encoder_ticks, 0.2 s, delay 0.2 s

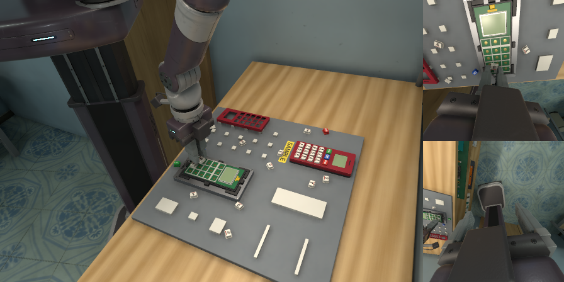R joints -22 17 27 117 0 19 22, 342 -77 287, 0 0 -100, 0 -100 0, 94. L joints 45 70 18 124 0 -32 0, 197 327 65, -1 0 -100, 71 -70 0, 14. Torso joints 937. Base. Camera 716 427 572, -74 -9 -67, -1 99 -12
1802,2236,2352,3384,2047,2268,2296,94,2561,2844,2253,3462,2052,1683,2047,14,937,0,0,2048

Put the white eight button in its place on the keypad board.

1801,2236,2352,3384,2048,2268,2295,94,2521,2850,2261,3451,2052,1677,2282,10,937,0,0,2048
